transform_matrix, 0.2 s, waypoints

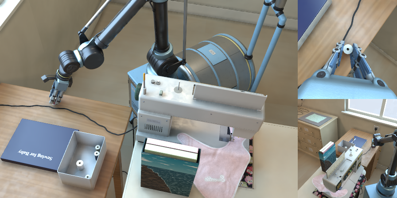R 830 -89 22, 38 -15 -91, -37 -93 -1, 27. Camera 1025 984 1301, -36 -51 -78, -84 54 3
matrix: 0.845 -0.373 0.383 0.830 -0.342 -0.928 -0.148 -0.089 0.411 -0.006 -0.912 0.022; gripper: 0.027

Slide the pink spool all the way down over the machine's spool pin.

matrix: 0.845 -0.373 0.382 0.829 -0.342 -0.928 -0.149 -0.089 0.410 -0.005 -0.912 0.040; gripper: 0.015
